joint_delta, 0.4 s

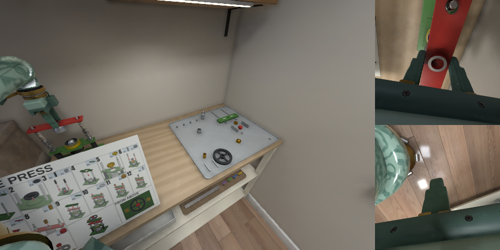R joints -8 13 -26 43 -2 -20 -3, 151 -289 466, 19 -5 -98, 66 -73 17, 0. L joints 85 83 -66 56 125 -127 -24, 355 710 1088, -1 1 -100, 65 76 0, 39. Torso joints 366. Base. Head 20 38. Camera 137 30 1415, 74 27 -61, 34 -94 0

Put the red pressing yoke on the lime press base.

R500500500499500501500500 L493501498499499511492461 B500500500
